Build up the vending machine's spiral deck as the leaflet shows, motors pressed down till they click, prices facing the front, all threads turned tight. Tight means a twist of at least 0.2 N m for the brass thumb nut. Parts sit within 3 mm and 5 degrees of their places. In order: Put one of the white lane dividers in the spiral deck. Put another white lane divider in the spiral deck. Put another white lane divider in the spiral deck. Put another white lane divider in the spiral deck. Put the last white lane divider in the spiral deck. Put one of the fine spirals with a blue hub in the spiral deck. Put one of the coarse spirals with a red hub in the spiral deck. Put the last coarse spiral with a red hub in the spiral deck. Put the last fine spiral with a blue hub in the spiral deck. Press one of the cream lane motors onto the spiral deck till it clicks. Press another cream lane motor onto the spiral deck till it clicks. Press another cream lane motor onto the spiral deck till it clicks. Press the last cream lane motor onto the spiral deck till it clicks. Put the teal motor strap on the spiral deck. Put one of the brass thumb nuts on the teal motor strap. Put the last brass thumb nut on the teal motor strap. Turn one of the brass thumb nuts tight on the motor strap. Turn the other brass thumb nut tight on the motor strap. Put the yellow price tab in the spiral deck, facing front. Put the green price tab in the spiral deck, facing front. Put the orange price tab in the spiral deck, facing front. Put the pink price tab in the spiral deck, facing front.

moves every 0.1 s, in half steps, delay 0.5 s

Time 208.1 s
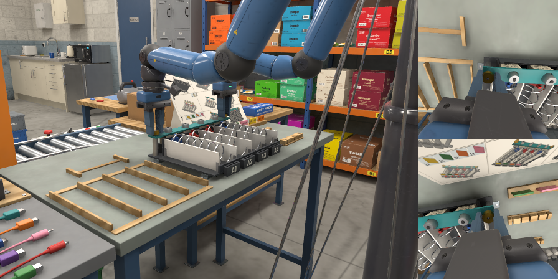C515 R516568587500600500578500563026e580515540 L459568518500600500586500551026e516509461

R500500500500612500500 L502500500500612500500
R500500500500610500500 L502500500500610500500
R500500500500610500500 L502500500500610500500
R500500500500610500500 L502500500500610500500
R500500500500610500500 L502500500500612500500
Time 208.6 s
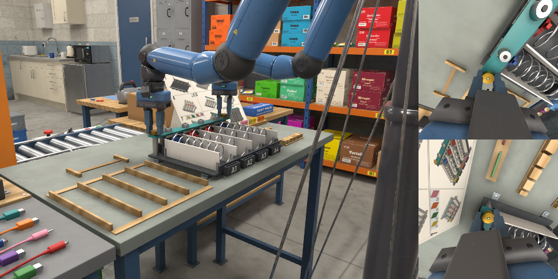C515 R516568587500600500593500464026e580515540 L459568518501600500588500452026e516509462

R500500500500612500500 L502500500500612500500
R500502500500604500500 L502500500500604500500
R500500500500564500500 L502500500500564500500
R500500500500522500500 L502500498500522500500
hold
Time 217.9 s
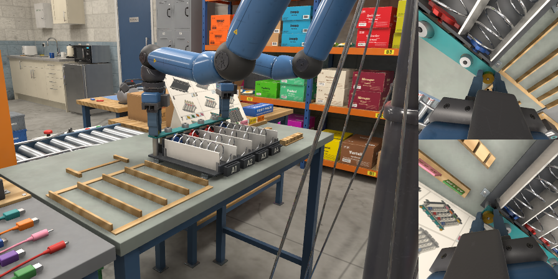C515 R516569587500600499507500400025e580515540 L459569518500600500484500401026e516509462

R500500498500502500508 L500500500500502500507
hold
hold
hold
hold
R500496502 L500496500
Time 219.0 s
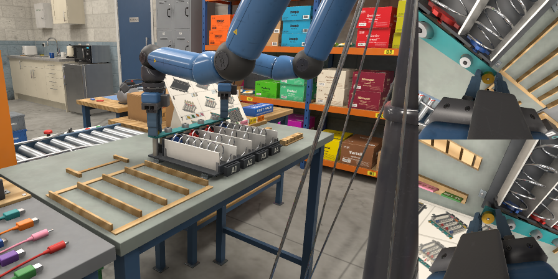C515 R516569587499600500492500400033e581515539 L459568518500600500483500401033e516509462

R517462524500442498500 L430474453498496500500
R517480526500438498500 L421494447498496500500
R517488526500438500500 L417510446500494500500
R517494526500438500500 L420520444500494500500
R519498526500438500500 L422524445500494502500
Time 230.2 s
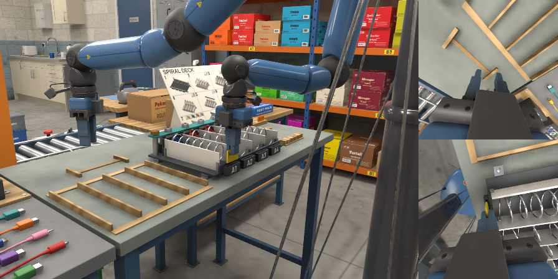C515 R518575488500600500423500564004e593520516 L416568489500600500493500400033e487492457

hold
hold
R500502500
hold
hold
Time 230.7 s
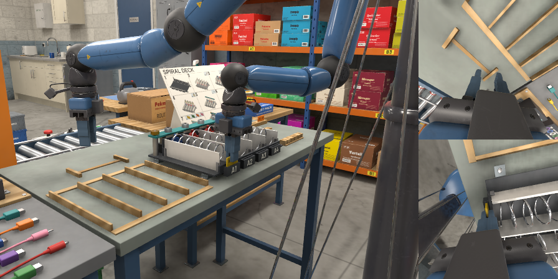C515 R518581488500600500423500564004e593520516 L416569489500600500493500400033e487492457

R500502500500500500516
hold
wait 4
R500488500
R500470500
R500450500
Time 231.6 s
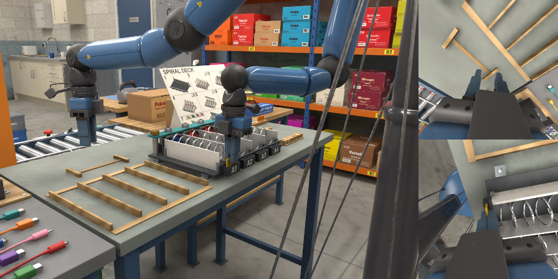C515 R518581488500600500423500564019e593520516 L417569489500600500493500400033e487492457

R502434500
R503432507
R508446518
R516462542500500498500
R524474570
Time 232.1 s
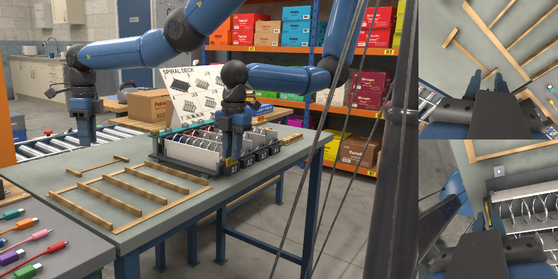C515 R517575488500600500423500564020e593520516 L416568489500600500493500400033e487492457

R528482590
R529492598
R526498601
R523502603
R521504603
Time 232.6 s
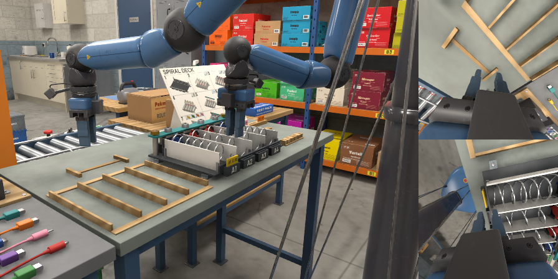C515 R521561497500600500423500564020e596520518 L416569489500600500493500400033e487492457

R519506604
R515506605
R513508605
R510512606
R510514606
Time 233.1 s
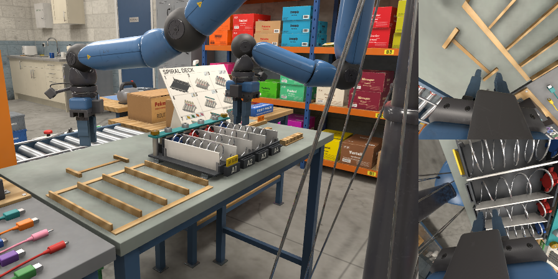C515 R528561524500600499423501564020e605521521 L417568489500600500493500400033e487492457

R506514606
R505514605
R502514607
R500516606
R498518606
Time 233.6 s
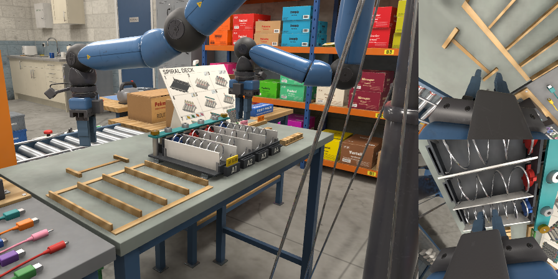C515 R531563553500600499423501564020e603521522 L416568489500600500493500400033e487492457

R496520607
R492522605
R489524602
R487526591
R489528573
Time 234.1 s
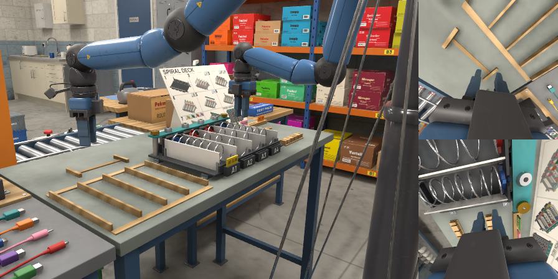C515 R532567581500600499423501564020e593519531 L416569489500600500493500400033e487492457

R492526547
R495520523
R499512506
R500504500
hold
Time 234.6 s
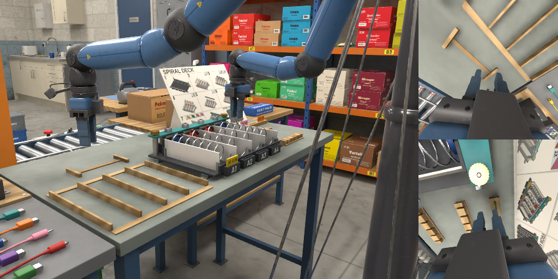C515 R530574607500600499423501564020e583514547 L416569489500600500493500400033e487492457

hold
hold
hold
hold
hold
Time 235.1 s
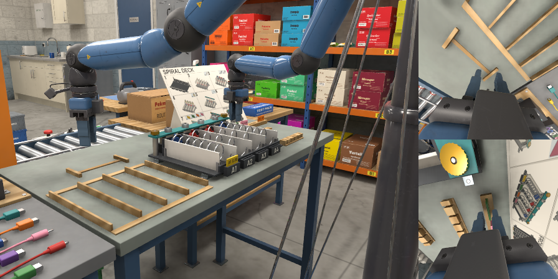C515 R529578610500600500423500564020e581512549 L417568489500600500493500400033e487492457

R500508500
R498518498
R498524498
R498524500
R498518500
R498512500
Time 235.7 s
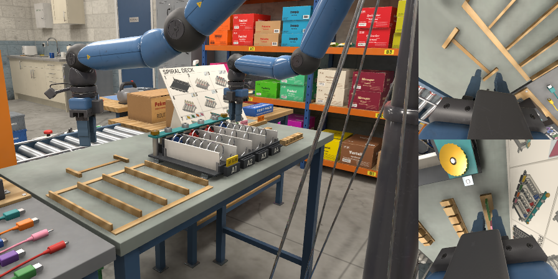C515 R529578610500600500423500564020e581512549 L416568489500600500493500400033e487492457

hold
hold
hold
R502500498500500502480
hold
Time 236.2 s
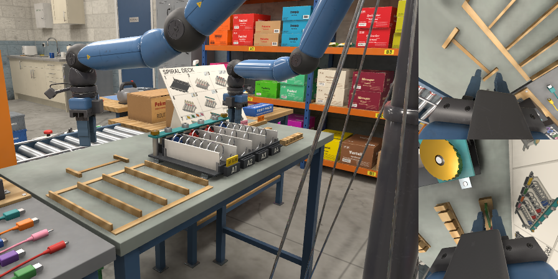C515 R529584609500600500423500564020e580512550 L416569489500600500493500400033e487492457

hold
hold
hold
hold
hold
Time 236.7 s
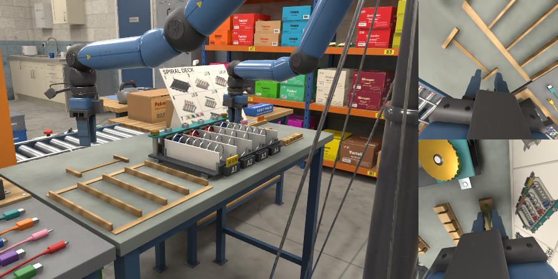C515 R529584609499600500423500564020e581512550 L416569489500600500493500400033e487492457

hold
R500488500
R500470500
R500452498
R503442495
R515440479
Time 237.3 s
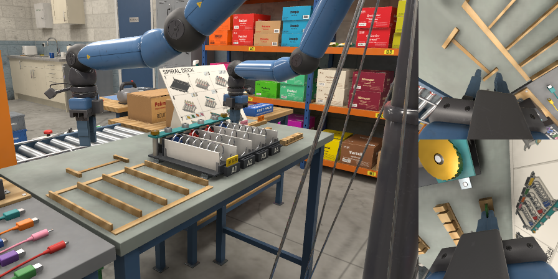C515 R529584609499600500423499564004e581512550 L416569489500600500493500400033e487492457

R528446453
R539454431
R542460415
R542466405
R538472398
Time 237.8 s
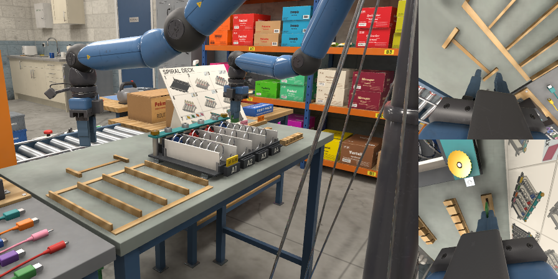C515 R530571607499600500423499564004e583514547 L416569489500600500493500400033e487492457

R530478396
R524480395
R519482392
R513486390
R507488391
